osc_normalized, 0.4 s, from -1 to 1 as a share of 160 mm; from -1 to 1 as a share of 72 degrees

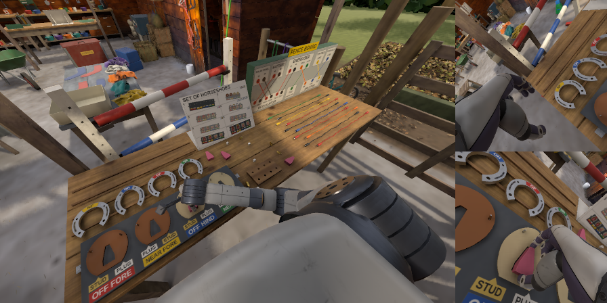R 423 -61 905, -13 2 -99, 99 -2 -13, 37, tips 15 10 124, 15 80 125, 7 45 62, -10 43 56, -22 41 51. L 530 400 1147, 0 0 -100, -94 34 0, 67, tips 15 -6 124, 24 -87 126, 6 -88 125, -10 -41 66, -22 -39 60. Base. Camera 115 -44 1524, 55 -37 -75, -55 -83 0

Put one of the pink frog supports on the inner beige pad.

[0.017, -0.004, -0.021, -0.004, -0.057, 0.001, 0.54, 0.000, 0.000, 0.000, 0.000, 0.000, 0.000, 0.000, 0.000, 0.000, 0.000, 0.000, 0.000, 0.000, 0.000, 0.000, 0.000, 0.000, 0.000, 0.000, 0.000, 0.000, -0.39, 0.000, 0.000, 0.000, 0.000, 0.000, 0.000, 0.000, 0.000, 0.000, 0.000, 0.000, 0.000, 0.000, 0.000, 0.000, 0.000, 0.000, 0.000]
